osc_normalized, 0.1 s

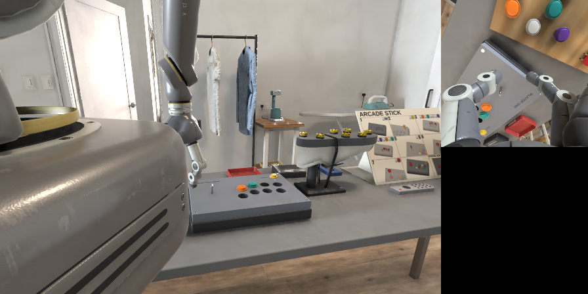R 508 136 131, 0 0 -100, 34 94 0, 41, tips 0 -33 176, 30 124 157, 0 31 178, -30 124 157. Base. Camera 10 -178 377, 89 37 -27, 38 -93 -2

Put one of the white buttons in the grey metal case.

[-0.130, 0.069, -0.019, -0.002, 0.004, 0.018, 0.46, 0.000, 0.000, 0.000, 0.000, 0.000, 0.000, 0.000, 0.000, 0.000, 0.000, 0.000, 0.000, 0.000, 0.000, 0.000]
